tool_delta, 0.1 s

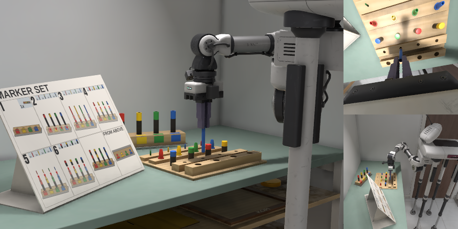R 92 299 1594, 0 100 -1, 76 1 65, 9. Base. Camera 429, 0 17 99, 100 -1 0

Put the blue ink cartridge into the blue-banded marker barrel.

R516507477500500500499 B500500500
